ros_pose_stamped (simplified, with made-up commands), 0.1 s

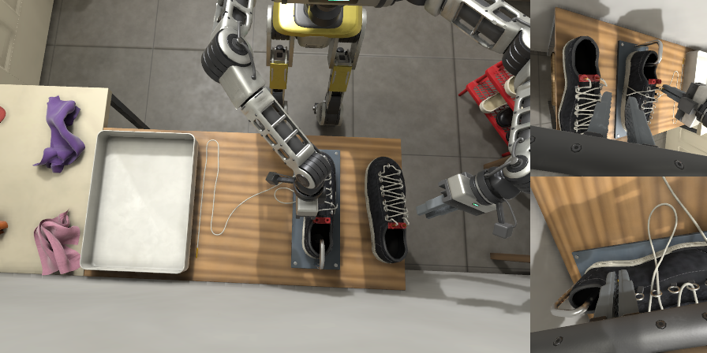R 609 -44 971, 32 0 -95, -95 0 -32, 3. L 609 224 1098, 29 -50 -82, -17 -87 47, 20. Base. Camera 687 -129 1866, -18 -2 -98, -5 100 -1
right_pose: {position: {x: 0.6086, y: -0.0438, z: 0.9707}, orientation: {x: -0.699, y: 0.696, z: -0.116, w: 0.114}}
right_gripper: {position: 0.0031}
left_pose: {position: {x: 0.6088, y: 0.2239, z: 1.0983}, orientation: {x: 0.952, y: -0.044, z: 0.166, w: 0.255}}
left_gripper: {position: 0.0199}
base: {forward: 0.0000, left: 0.0000, turn_left: 0.000}

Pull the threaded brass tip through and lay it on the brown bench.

right_pose: {position: {x: 0.6089, y: -0.0731, z: 0.9905}, orientation: {x: -0.701, y: 0.693, z: -0.124, w: 0.115}}
right_gripper: {position: 0.0004}
left_pose: {position: {x: 0.6088, y: 0.2231, z: 1.0988}, orientation: {x: 0.952, y: -0.045, z: 0.165, w: 0.254}}
